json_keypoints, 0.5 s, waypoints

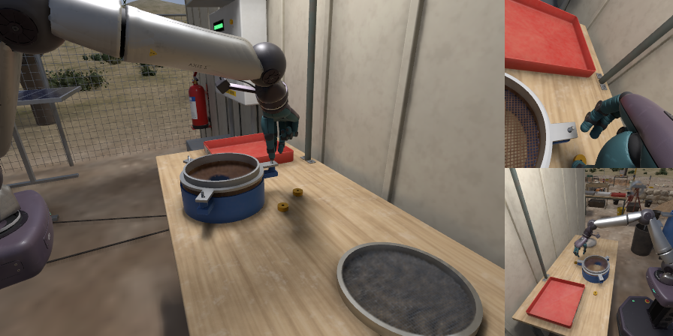R 651 -151 928, 0 0 -100, 80 60 0, 35, tips 15 22 124, 24 72 125, 6 72 125, -10 40 66, -21 39 59. Base. Camera 243 -674 1162, 50 77 -39, 83 -56 -4
{"arm": {"points": [651.4, -150.7, 1048.3, 629.3, -167.1, 928.3, 673.4, -134.0, 928.3], "thumb": [14.6, 21.7, 123.8], "index": [23.5, 72.0, 125.3], "middle": [6.0, 71.7, 124.7], "ring": [-9.5, 40.2, 65.7], "little": [-21.5, 39.0, 59.0]}, "base": [0.0, 0.0, 0.000]}

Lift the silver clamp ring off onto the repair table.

{"arm": {"points": [528.0, -76.7, 1056.3, 504.3, -90.3, 936.2, 552.2, -62.8, 936.3], "thumb": [14.5, 21.1, 123.8], "index": [23.6, 71.9, 125.3], "middle": [5.9, 72.5, 124.6], "ring": [-9.5, 40.2, 65.9], "little": [-21.2, 39.0, 58.6]}, "base": [0.0, 0.1, 0.000]}
